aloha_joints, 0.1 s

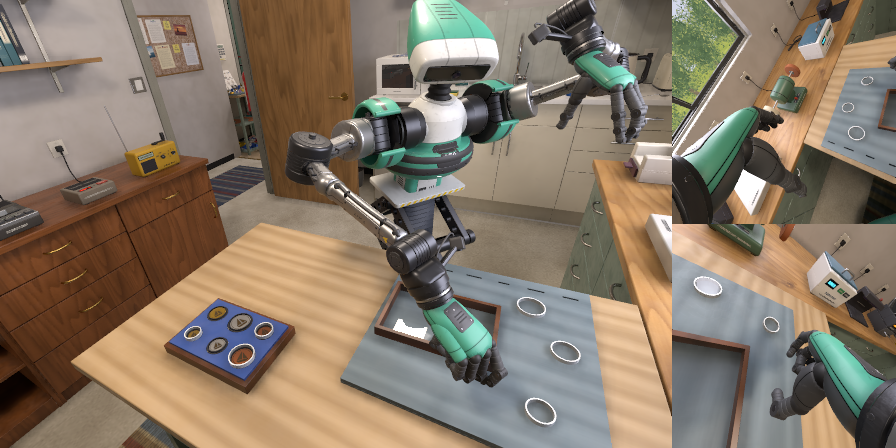R joints 115 61 -119 79 103 -40 -3, 636 -366 62, -1 1 -100, 96 28 -1, 36, tips 15 12 112, 15 82 113, 6 43 74, -10 40 66, -21 39 59. L joints 124 27 -73 98 79 -102 68, 493 27 363, 0 0 -100, -100 0 0, 96, tips 15 12 123, 21 -106 124, 4 -106 125, -13 -107 122, -28 -104 102. Torso joints 196. Base. Camera 905 -671 564, -81 31 -49, 39 92 -8
[2.166, 0.477, -1.277, 1.717, 1.387, -1.781, 1.191, 1.00, 0.015, 0.012, 0.123, 0.021, -0.106, 0.124, 0.004, -0.106, 0.125, -0.013, -0.107, 0.122, -0.028, -0.104, 0.102, 2.013, 1.065, -2.072, 1.374, 1.792, -0.693, -0.053, 0.37, 0.015, 0.012, 0.112, 0.015, 0.082, 0.113, 0.006, 0.043, 0.074, -0.010, 0.040, 0.066, -0.021, 0.039, 0.059, 0.196, 0.000, 0.000, 0.000]

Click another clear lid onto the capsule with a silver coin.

[2.163, 0.479, -1.278, 1.719, 1.386, -1.778, 1.192, 1.00, 0.015, 0.012, 0.123, 0.021, -0.106, 0.124, 0.004, -0.106, 0.125, -0.013, -0.107, 0.122, -0.028, -0.104, 0.102, 2.006, 0.888, -2.127, 1.282, 1.725, -0.640, 0.176, 0.37, 0.014, 0.011, 0.111, 0.015, 0.082, 0.113, 0.006, 0.043, 0.075, -0.010, 0.040, 0.066, -0.022, 0.039, 0.059, 0.197, 0.000, 0.000, 0.000]
